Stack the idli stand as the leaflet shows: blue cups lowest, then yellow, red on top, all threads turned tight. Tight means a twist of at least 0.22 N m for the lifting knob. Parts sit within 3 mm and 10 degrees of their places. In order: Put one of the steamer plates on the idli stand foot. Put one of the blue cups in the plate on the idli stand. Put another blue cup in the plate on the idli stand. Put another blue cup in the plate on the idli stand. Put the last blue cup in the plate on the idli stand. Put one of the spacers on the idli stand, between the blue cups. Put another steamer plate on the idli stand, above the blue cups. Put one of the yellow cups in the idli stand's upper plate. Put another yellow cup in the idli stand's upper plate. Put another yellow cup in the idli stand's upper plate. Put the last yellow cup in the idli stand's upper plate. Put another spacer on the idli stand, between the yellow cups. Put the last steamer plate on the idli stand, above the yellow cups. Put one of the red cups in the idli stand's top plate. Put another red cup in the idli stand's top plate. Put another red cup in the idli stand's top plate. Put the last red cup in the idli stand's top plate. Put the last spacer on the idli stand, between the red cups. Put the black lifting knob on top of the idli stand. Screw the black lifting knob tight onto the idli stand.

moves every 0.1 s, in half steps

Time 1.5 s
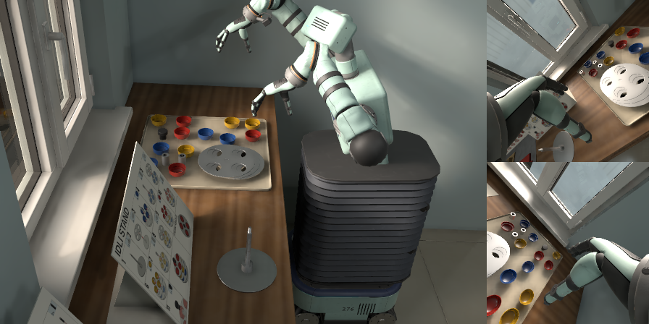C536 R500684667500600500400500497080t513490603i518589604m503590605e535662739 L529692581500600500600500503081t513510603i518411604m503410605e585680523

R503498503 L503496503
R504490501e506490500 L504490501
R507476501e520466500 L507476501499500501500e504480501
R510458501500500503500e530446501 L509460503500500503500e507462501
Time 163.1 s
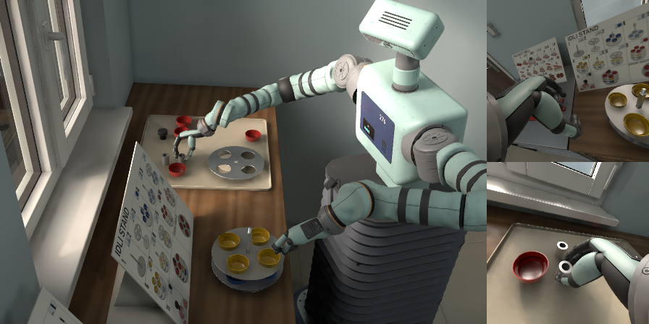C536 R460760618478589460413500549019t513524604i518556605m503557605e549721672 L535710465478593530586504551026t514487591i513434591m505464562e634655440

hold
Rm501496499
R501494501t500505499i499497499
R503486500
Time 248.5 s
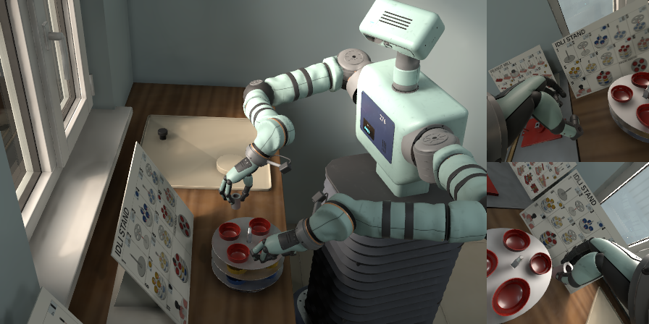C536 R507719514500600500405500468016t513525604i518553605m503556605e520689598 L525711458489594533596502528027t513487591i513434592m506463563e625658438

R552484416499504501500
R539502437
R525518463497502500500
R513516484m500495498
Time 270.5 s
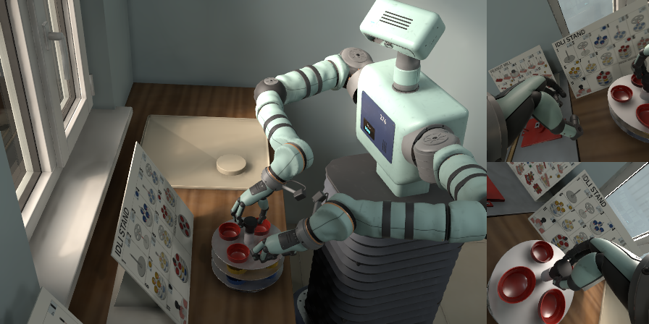C536 R515725503500600500402500479035t513515605i518563606m503562605e527678582 L525711458489594533596502528027t513487591i513434592m506463563e625658438

hold
Ri500502500
R503496503500478500500t500499500
R504494501500434500500
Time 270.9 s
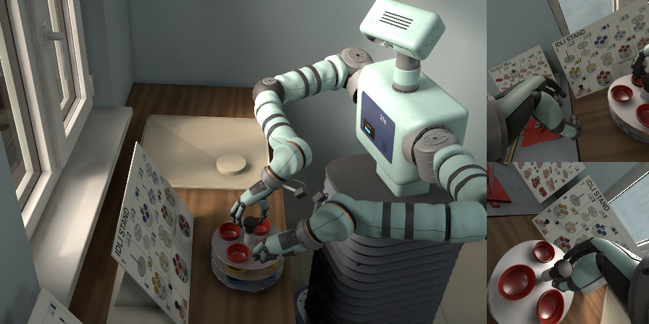C536 R515725502500600500406500466041t513512605i518566606m503566605e526679584 L525711458489594533596502528027t513487591i513434592m506463563e625658438

R504496504500400500500
R501496507500388500500
R500496506499386499500
R501496501499386499500
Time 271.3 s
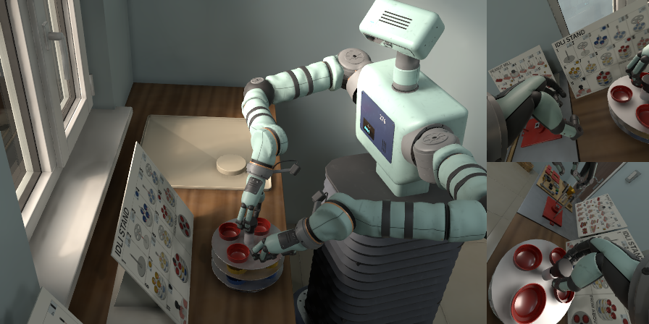C536 R515725503500600501462501407041t512512605i518566606m503566605e520686597 L525710458489594533596502528027t513487591i513434592m506463563e625658438

R501496501499388499500
R500496503499388499500
R500496503499386499500
R500496503499386499500
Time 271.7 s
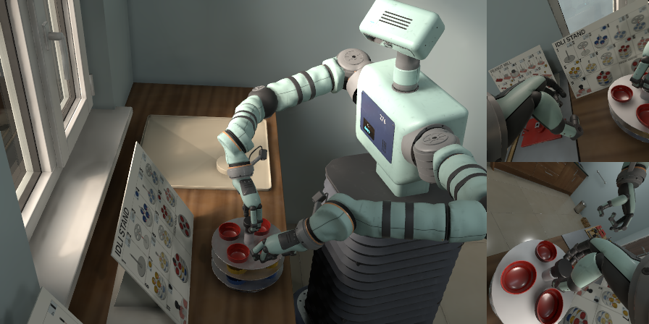C536 R515725503500600501545501411041t512512605i518566606m503566605e523690593 L525711458489594533596502528027t513487591i513434592m506463563e625658438

R504496501499406499500t500505500i499494499m501495500
R506496503499448499500
R504496504500482500500t500505500i500494500
Rt500505500i500497500m500496500
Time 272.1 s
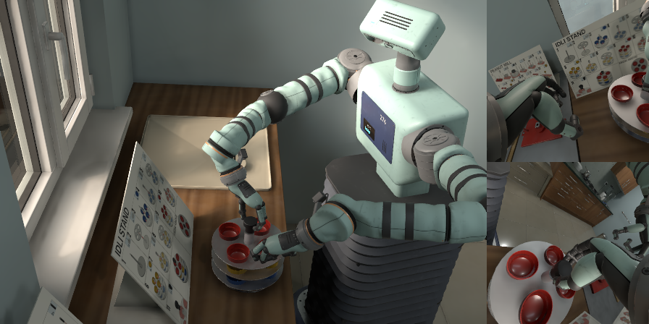C536 R515725503501600500573500432032t513516605i518561605m504561605e529687581 L525711458489594533596502528027t513487591i513434592m506463563e625658438

R501496504t500504499m499500500
Rt501511497i500493498m500497499
R500496503501522501500t502518495i500488497m500495498
R501496501501566501500t502518495i499487497m500494498
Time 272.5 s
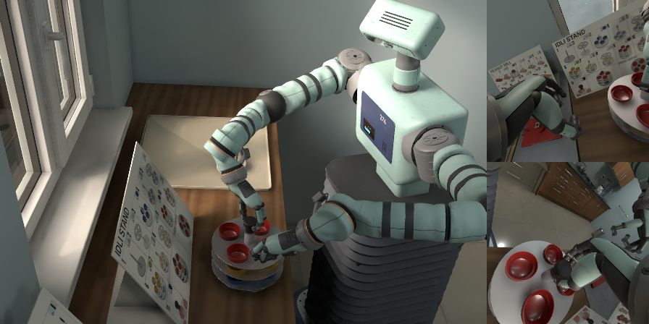C536 R515725503500600501563501422029t513519604i519560605m504560605e528688583 L525711458489594533596502528027t513487591i513434592m506463563e625658438

R501496504499600501500t501519495i499487496m500493498
R501496504499612501500i499487497
R503496503497614500500
R503498503497612500500
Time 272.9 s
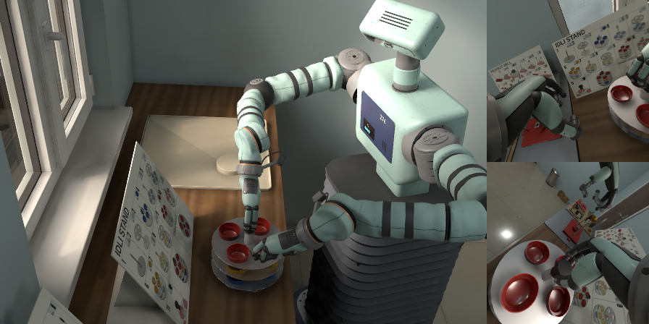C536 R515725503500600501485501401028t512520604i519560605m503560605e520688598 L525711458489594533596502528027t513487591i513434592m506463563e625658438

R501498501499612499500
R500496503500614500500
R500498503500614503500
R500498503500614503500t503517496
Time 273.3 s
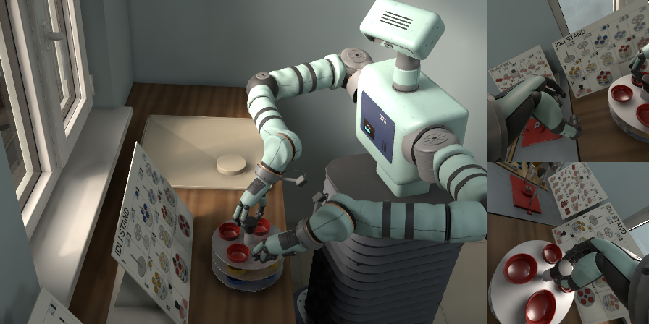C536 R515725502501600500415501447028t512519604i519560605m503560605e522679592 L525711458489594533596502528027t513487591i513434592m506463563e625658438

R500496503500592503500
R500496503500548503500
R501496504501516501500t501510498i499493498m500497499
R500496506501508501500t500501500i500499500m501500500
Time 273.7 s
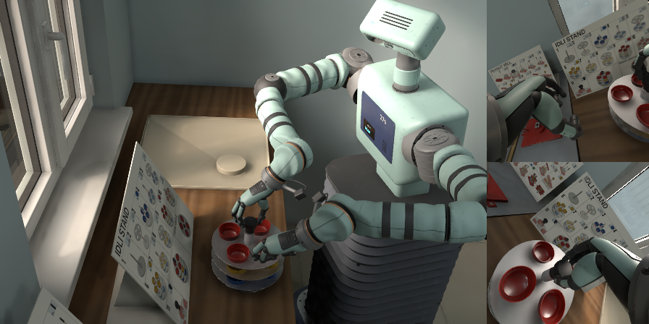C536 R515725502500600500403500477029t513518604i519560605m503560605e527675583 L525711458489594533596502528027t513487591i513434592m506463563e625658438

R501496504500506500500t500499500i500501500m500501500
Ri500502500m500502500
Rt500499500i500503500m500503500
Rt500498500i500503500m500503500
Rt500496500i500504500m500504500
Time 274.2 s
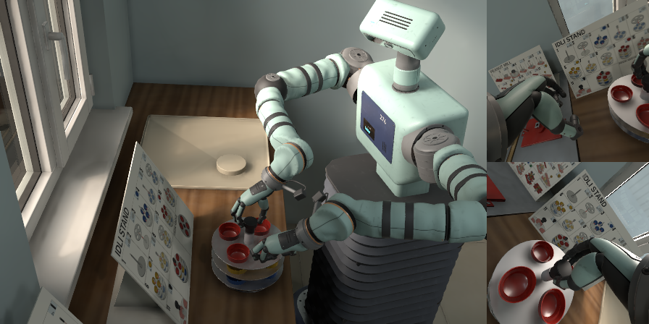C536 R515725502500600500402501479034t513516604i519563605m504563605e527675582 L525711458489594533596502528027t513487591i513434592m506463563e625658438

Rm500502500
hold
R501498504500466500500i499501500m500501500
R503498506500420500500
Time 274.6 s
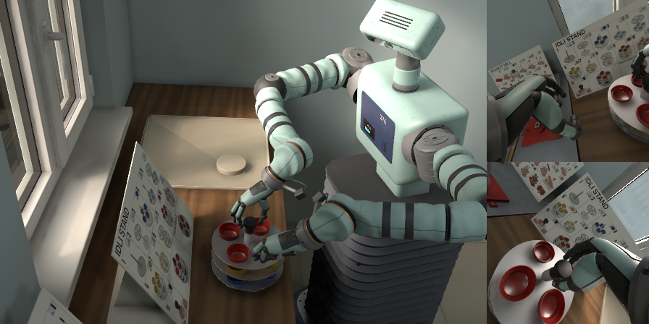C536 R515725502500600501405501469039t513513604i519566605m503565605e526676584 L525711458489594533596502528027t513487591i513434592m506463563e625658438

R501498507499394501500
R500496506499386501500
R501496504500386500500
R500496503499386499500
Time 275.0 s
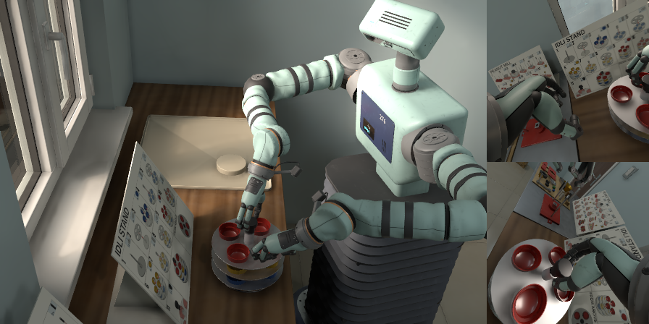C536 R515725503499600502458501409040t513513604i518566605m503566605e520684598 L525710458489594533596502528027t513487591i513434592m506463563e625658438

R500496503499386499500
R500496503499386499500
R500496503499388499500
R500498503499390499500t500501500i500499500
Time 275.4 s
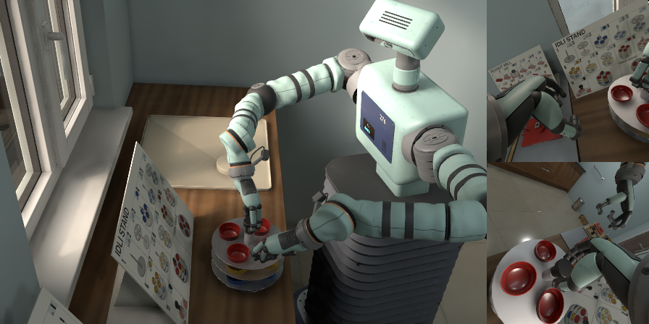C536 R515725503499600501541501409040t513513604i518566605m503566605e523689593 L525711458489594533596502528027t513487591i513434592m506463563e625658438

R503498503499418499500t500505500i500495500m500496501
R506496503500460500500
R504496504501486501500t500505500i500495500m500496500
Rt500501500i500498500
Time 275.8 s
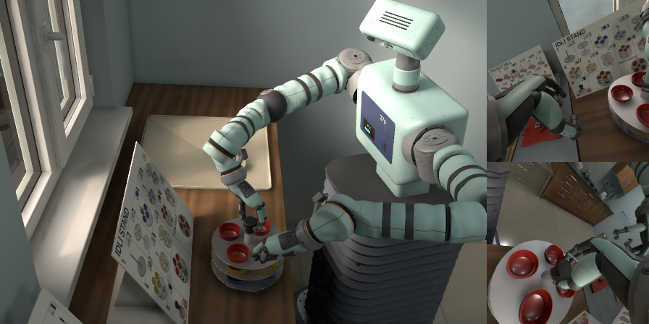C536 R515725503500600500573500432033t513517605i518562605m503562606e529686582 L525711458489594533596502528027t513487591i513434592m506463563e625658438

Rt500506499i500496499m500498499
R501496504500502500500t501514497i500491498m500496499
R501496504500536500500t502520495i499487497m500493498
R501496504500582500500
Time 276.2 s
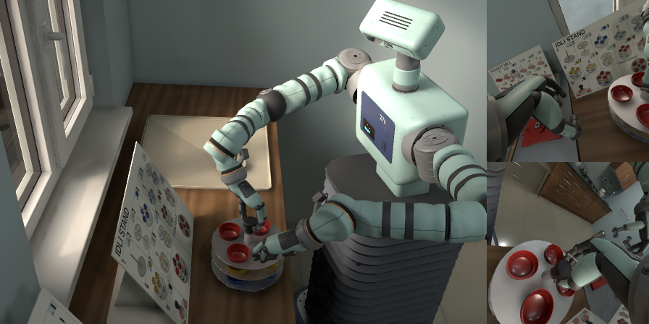C536 R515725503499600501566501424029t513519604i518561605m503561605e527688585 L525711458489594533596502528027t513487591i513434592m506463563e625658438

R501496504499606501500t502519495i499486497m500493498
R501496504499612501500
R503498503497614500500
R501498501497614500500t501517495
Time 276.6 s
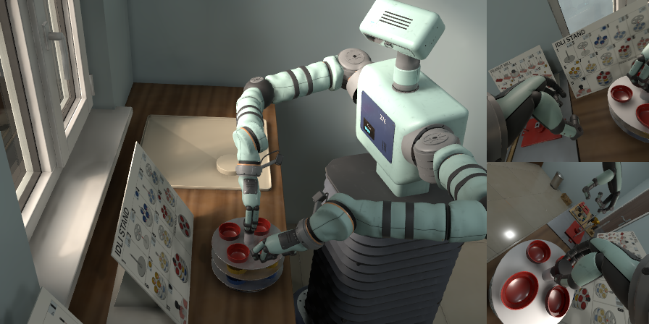C536 R515725503499600502500502400028t513520604i518561605m503561605e520685599 L525710458489594533596502528027t513487591i513434592m506463563e625658438

R501498501497612500500
R500498503499612501500t501516496i499487497
R500498503499614501500t501515496
R500498503499614501500i499488497
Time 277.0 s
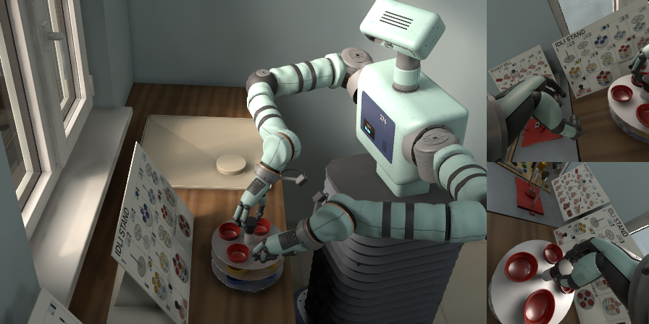C536 R515725502501600500418501443028t513520604i519561605m503561605e522676590 L525711458489594533596502528027t513487591i513434592m506463563e625658438

R500496503500580503500t501514496m500494499
R500496506500532503500t500513497i499490498m500495499
R500496506500510500500t500506499i499496500m500498500
R500496506500508500500t500501500i500501500m500501500
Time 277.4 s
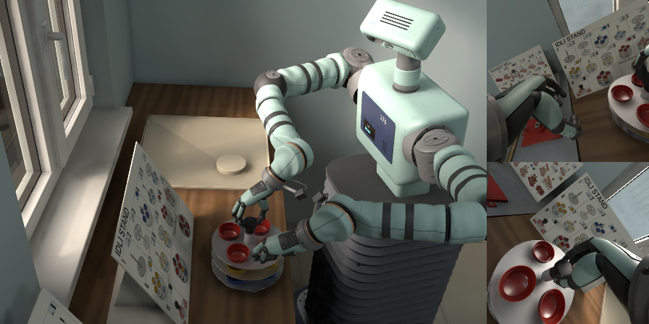C536 R515725502500600500403500477029t513519604i518561605m503560605e527673583 L525711458489594533596502528027t513487591i513434592m506463563e625658438

Rt500499500i500501500
Ri500502500m500502500
Rt499499500i500502500m500503500
Rt499497500i500504500m500505500
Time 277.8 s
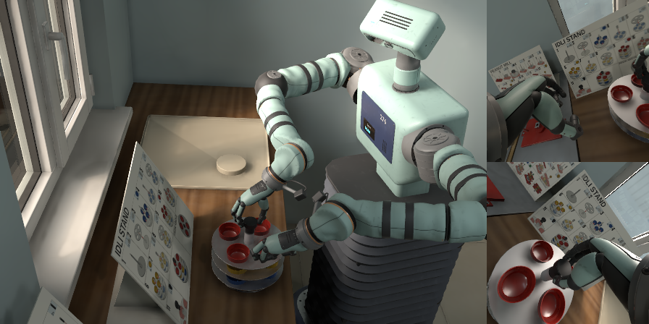C536 R515725503499600500402500479033t514517605i519563606m503562605e527672582 L525711458489594533596502528027t513487591i513434592m506463563e625658438

Rt499495500i500504500m500503500
Rt499495500i499502500m500502500
R503496503500496500500t499497500
R503498500500458500500t500499500
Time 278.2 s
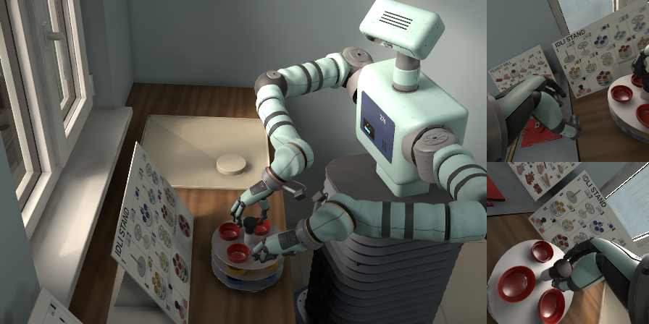C536 R515725503500600500402500479040t513513605i518566606m503566605e527672582 L525711458489594533596502528027t513487591i513434592m506463563e625658438

R501498501499414499500
R501498504499392499500
R500498506499386499500
R501498504499386499500
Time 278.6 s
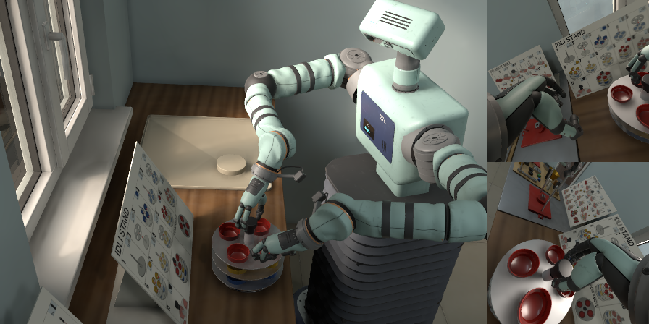C536 R515725503500600501443501418041t513512605i518566606m503566605e520680596 L525710458489594533596502528027t513487591i513434592m506463563e625658438

R501496501497386500500
R501496501497386500500
R500496503499386499500
R499496504499388499500
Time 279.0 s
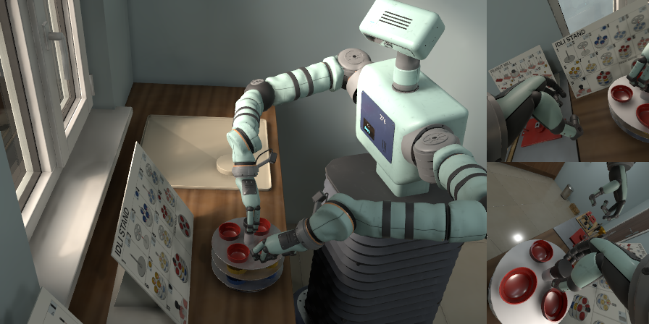C536 R515725503499600501514501401041t513512605i518566606m503566605e521688596 L525711458489594533596502528027t513487591i513434592m506463563e625658438

R500496503499392499500t500503500i500497500m500498500
R504496501499426499500t500505500i500494500m500495500
R507498501500468500500t500505500
R503496506500490503500t500505500i500495500m500495500
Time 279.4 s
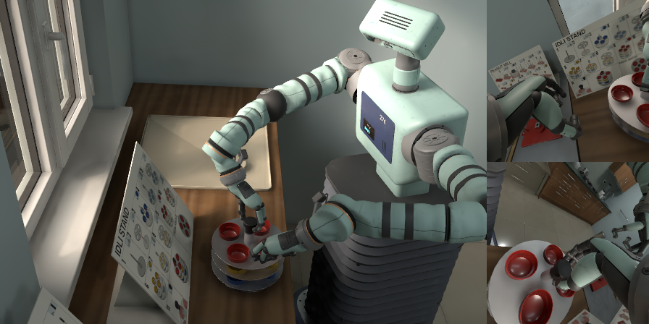C536 R515725502501600500572499431033t513515605i518561606m503562605e528686582 L525711458489594533596502528027t513487591i513434592m506463563e625658438

R501496507t500501500i500498500m501500500
Rt500507499i500494499m500499500
R501498504500506500500t501514497i500488497m500496499
R500496503500544500500t502520495i500485496m500493498
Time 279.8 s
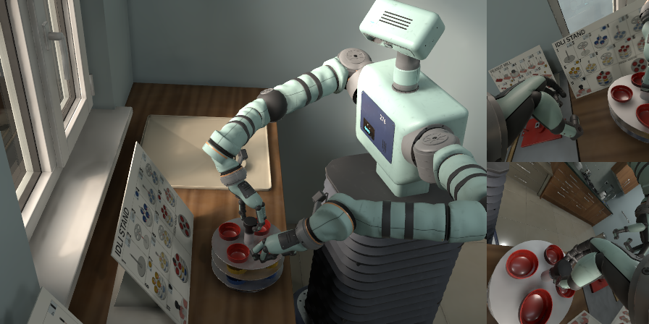C536 R515725503500600500573500431031t513517605i518561606m503561605e528686582 L525711458489594533596502528027t513487591i513434592m506463563e625658438

R501496504500588500500
R501498504500608500500t502519495i499485496m500493498
R503496503499612499500t502518495
R503496503499614499500t502516496i498487497m500494499
